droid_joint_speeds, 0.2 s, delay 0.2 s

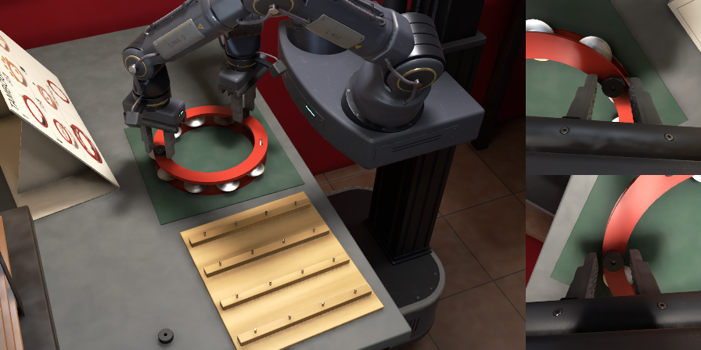R joints -28 45 11 124 -47 33 -46, 302 -9 859, 0 0 -100, 81 59 0, 35. L joints -13 55 9 88 -36 50 93, 500 41 857, 0 0 -100, 74 -67 0, 35. Torso joints 528. Camera 681 1041 1766, -27 -66 -70, -93 37 0

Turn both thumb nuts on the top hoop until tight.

[0.38, 0.10, 0.43, 0.00, -0.35, 0.25, -1.79, 0.68, -0.27, -0.01, -0.40, 0.00, 0.43, -0.10, 1.63, 0.68, -0.001]
